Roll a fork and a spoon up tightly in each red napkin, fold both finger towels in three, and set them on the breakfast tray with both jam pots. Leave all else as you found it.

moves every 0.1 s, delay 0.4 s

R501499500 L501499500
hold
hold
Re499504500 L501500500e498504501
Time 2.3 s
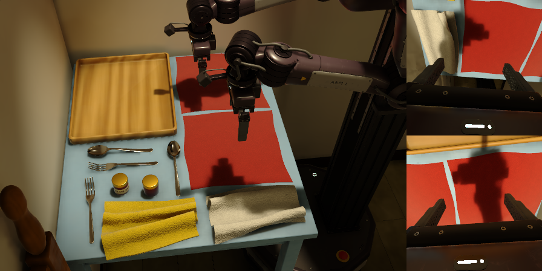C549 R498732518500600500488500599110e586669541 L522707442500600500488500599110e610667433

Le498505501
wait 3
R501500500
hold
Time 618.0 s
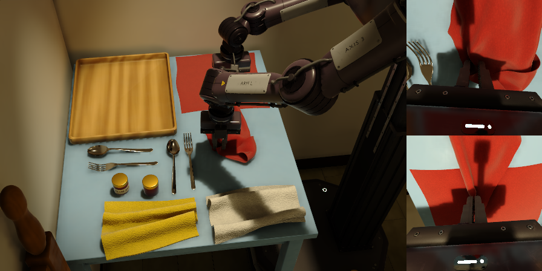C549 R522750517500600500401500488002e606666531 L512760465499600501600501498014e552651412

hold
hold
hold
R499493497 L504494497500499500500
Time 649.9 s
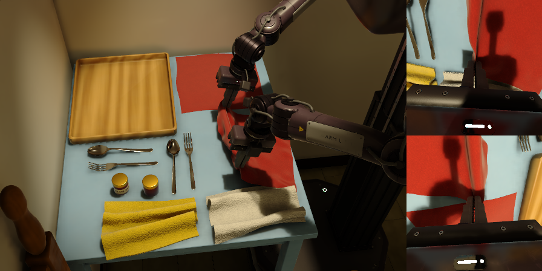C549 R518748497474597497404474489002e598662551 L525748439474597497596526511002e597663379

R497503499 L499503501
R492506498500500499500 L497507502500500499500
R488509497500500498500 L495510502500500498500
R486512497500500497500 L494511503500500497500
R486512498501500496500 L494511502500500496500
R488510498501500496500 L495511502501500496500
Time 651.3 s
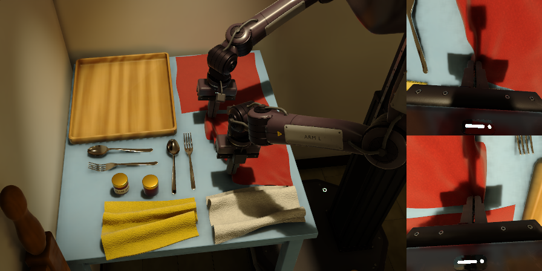C549 R507758495490599499401490488002e585668535 L520758441490600499599510512002e591667393

R502499500500500500500
hold
R501500500500500500540 L501500500500500500540
R500500500500500500540 L501500500500500500540
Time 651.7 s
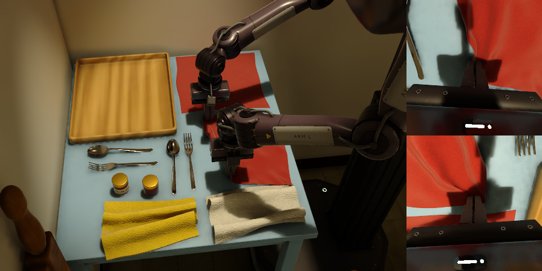C549 R505759494499600500401499488002e580668530 L519759441500600500599500512002e588667398

R500500500500500500540 L500499500500500500540
R501499500500500500540 L501499500500500500540
L501499500
hold
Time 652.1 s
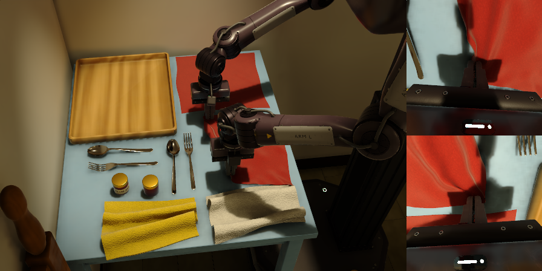C549 R506759495500600500401500488002e580668530 L519759441500600500599500512002e588667398

hold
hold
hold
hold
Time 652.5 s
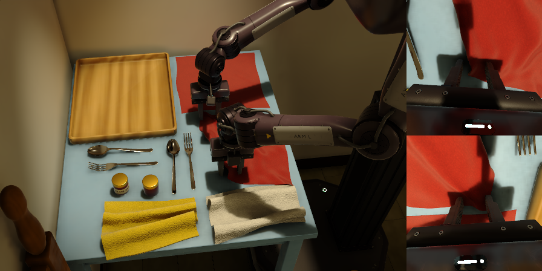C549 R505759495500600500401500488042e580668530 L519759441500600500599500512042e588667398

hold
R500495500 L500495500
R499489500 L499490500
R499483500 L499485500
R500477499500500500505 L500479500500500500504
R503472497 L501474500
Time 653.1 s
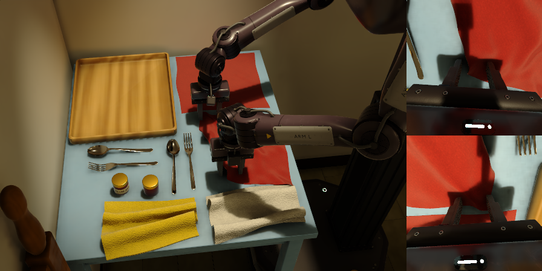C549 R506759495500600500401500488045e580668530 L519759441500600500599500512045e588667398

R507470494500500500517 L501470501500500500517
R510468490 L502467504
R513467487500500500509 L501466505500500500525
R513472488 L501471504
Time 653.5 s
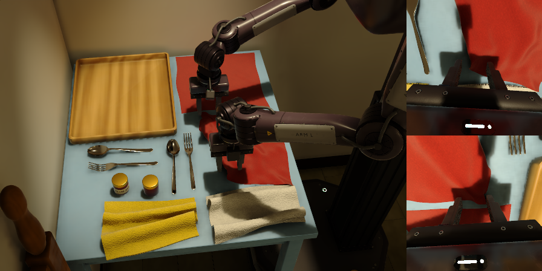C549 R505752494500600500401500488045e582669529 L519753441500600500599500512045e590668398

R511479490 L502478503
R506488494 L502487502
hold
hold
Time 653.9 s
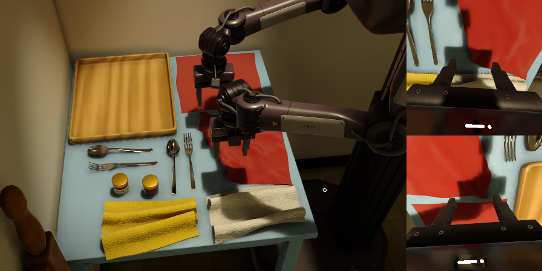C549 R509738490500600500401500488070e589669526 L519739442499600501599501512070e595669403

hold
hold
hold
L501499501
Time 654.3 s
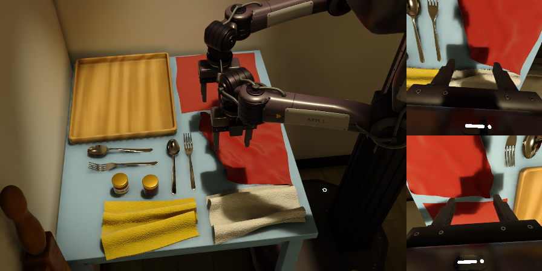C549 R511733488500600500401500488070e592669524 L519733443500600500599500512070e597669407

hold
hold
hold
R500499502 L502510499500500500493
R500498504 L504521498
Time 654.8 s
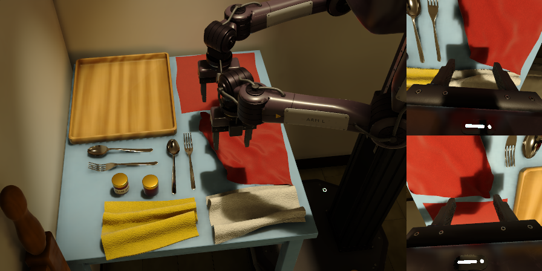C549 R511733488500600500401500488070e592669523 L519733443500600500599500512070e597669407

R499498506 L506530496
R498498507 L507534495
R498497508 L505533495
R498497509 L504529497500500500493
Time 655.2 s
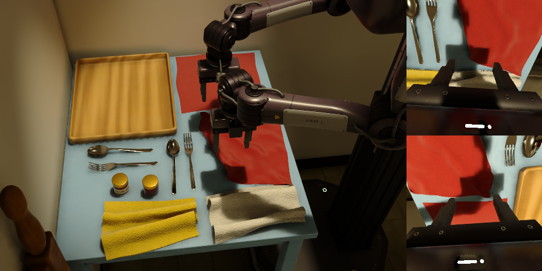C549 R511733488500600500401500488070e592669523 L519734444500600500599500512070e597669406

R498497509 L503523499
R497497509 L502519500500500501493
R498497508 L501515500
R498497508 L501512500500500500495
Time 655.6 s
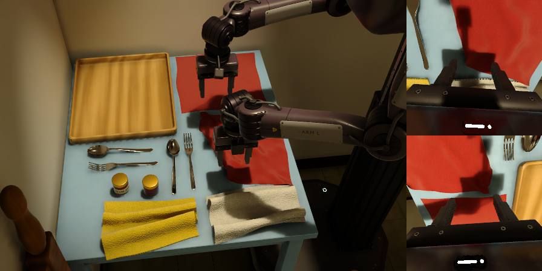C549 R510732492500600500401500488070e592669523 L521750441500600500599500512057e593668399

R498498507 L500507500
R499498505 L501504500
R500499503
hold
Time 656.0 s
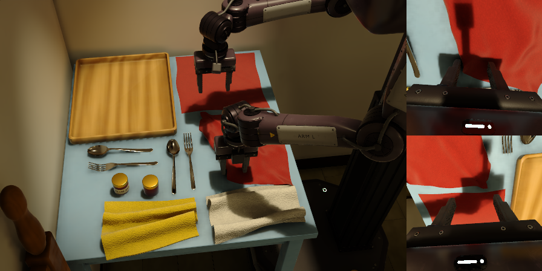C549 R509731495500600500401500488070e592669522 L522758441500600500599500512049e590668397

hold
hold
L501501500500500500497
hold
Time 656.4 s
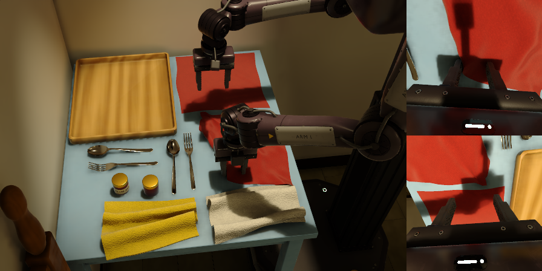C549 R508730497500600500401500488070e592669522 L522760441500600500599500512044e589667397

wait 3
L501500500500500501497
hold
L501501500500500500497
hold
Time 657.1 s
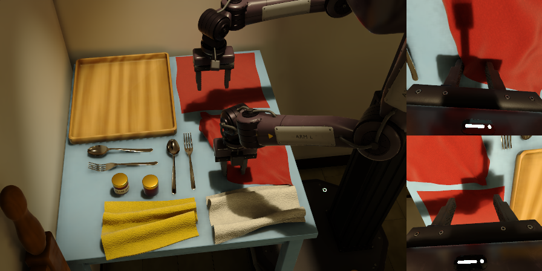C549 R508730497500600500401500488070e592669522 L522760441501600500599499512041e588667398

L501500499500500501497
hold
L501501500500500500497
hold
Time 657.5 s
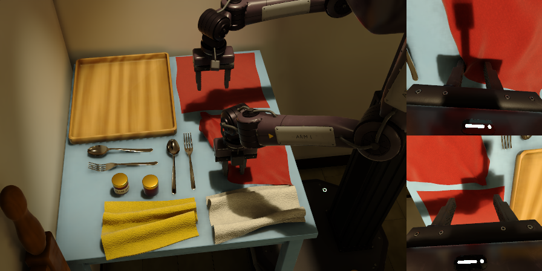C549 R508730497500600500401500488070e592669522 L522760441500600500599500511036e588667398

L501500500500500500497
hold
L501501500500500501497
hold
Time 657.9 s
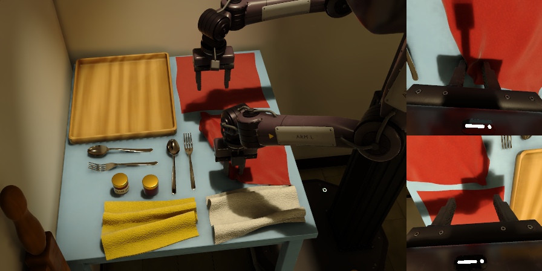C549 R508730497500600500401500488070e592669522 L522760441500600500599500511030e588667397

L501501499500500500497
hold
L501501499500499500497
hold
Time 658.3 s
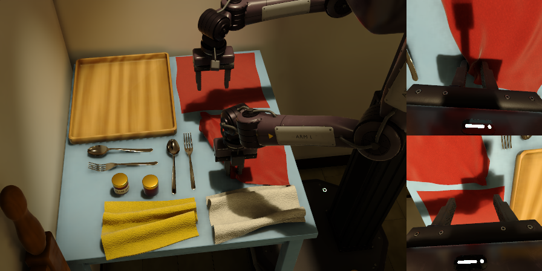C549 R508730497500600500401500488070e592669522 L522760442500600500599500511024e589667397

L501500500500500501497
hold
L501501499500500500497
hold
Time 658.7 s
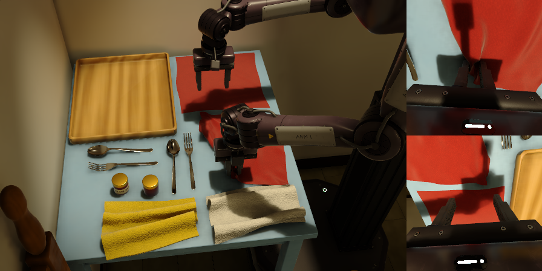C549 R508730497500600500401500488070e592669522 L522760441500600500599500512018e589667398

L501501500500500500497
hold
L501501499500500500497
hold
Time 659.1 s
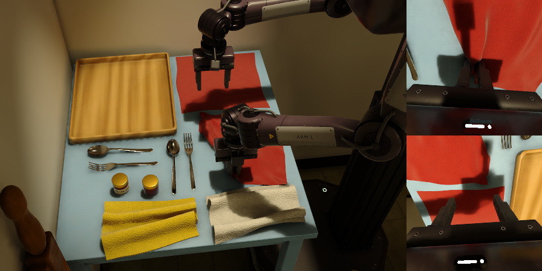C549 R508730497500600500401500488070e592669522 L522760441500600500599500512013e589667397

L501501500500500500497
hold
hold
hold
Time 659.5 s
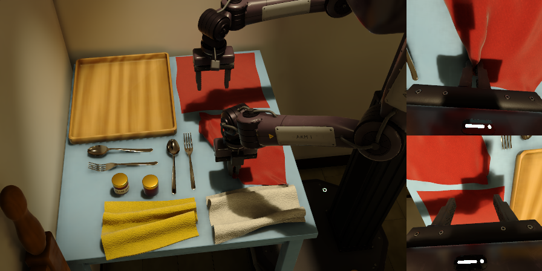C549 R508730497500600500401500488070e592669522 L522760441500600500599500512007e589667397

hold
L502495500500500502506
L503489500499500503500
L504483499499500505500
L505479500499500507506
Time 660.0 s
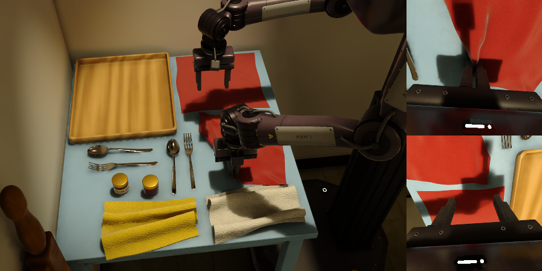C549 R508730497500600500401500488070e592669522 L522760441500600500599500512005e588667397

L507477500499500509500
L507477501499500510500
L510478501499500512500
L512478502498500514500
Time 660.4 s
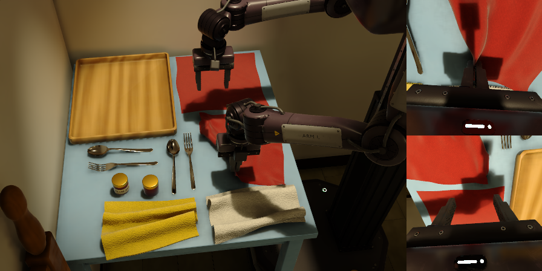C549 R508730497500600500401500488070e592669522 L523755441494600499599506512003e592667394

L513480503498500514500
L513482503499501514500
L514485502499501515500
L514488501498500515500e464483487
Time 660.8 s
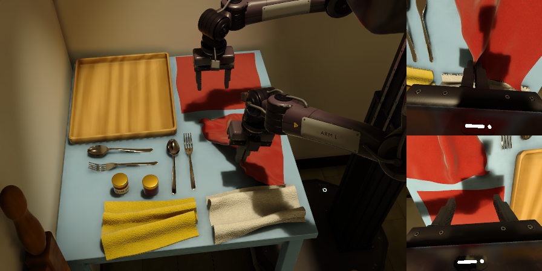C549 R508730497500600500401500488070e592669522 L526745442478597497597523512003e596665382

L514491501498499514500e464489501
L513492502498499513500e461493512
L510494501498500512500
L507497500498500509500
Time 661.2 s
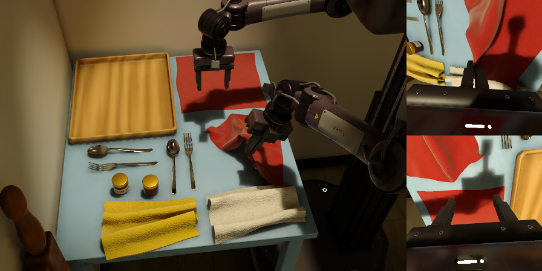C549 R508730497500600500401500488070e592669522 L532737443457590495589544510003e587656368

L505499499499500505500
hold
hold
L501499501
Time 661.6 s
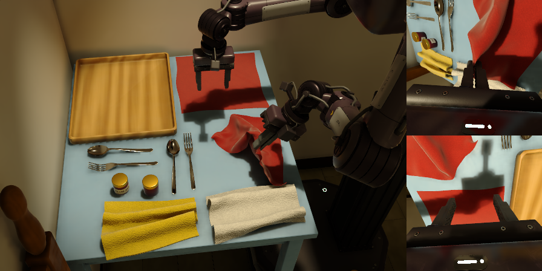C549 R508730497500600500401500488070e592669522 L536734443441580494580559509003e571652371

L501499501
hold
hold
R501499500
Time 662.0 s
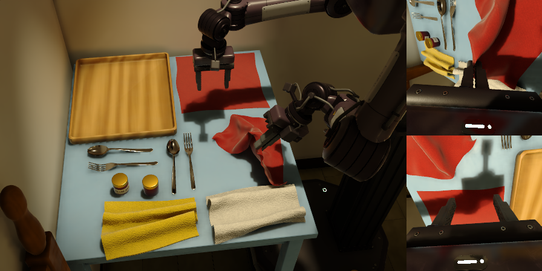C549 R508730497500600500401500488070e592669522 L537734443439579493578562509003e567652374

R501499499500499500497
R499499497500496500500
R496499494500492499500
R494500489500488499500
R492499486500485499493
R492499485500484498500
